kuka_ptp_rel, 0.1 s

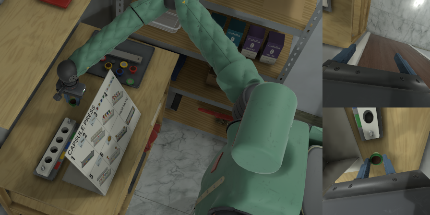R joints 97 49 -121 100 -91 64 -40, 776 -316 125, 0 0 -100, 100 -1 0, 36. L joints 68 38 -68 86 -108 96 -137, 888 231 208, 0 0 -100, 0 100 0, 110. Torso joints 765. Base. Camera 287 568 1635, 7 -54 -84, -96 -27 10

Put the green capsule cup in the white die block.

R: PTP_REL {A1 -0.85, A2 -1.38, A3 0.33, A4 -0.23, A5 -0.53, A6 -0.19, A7 -2.56}
R: GRIP(34.3)
L: PTP_REL {A1 -0.37, A2 -0.04, A3 -0.15, A4 -0.16, A5 -0.26, A6 -0.45, A7 -0.10}
SET_torso({t1 6.9})
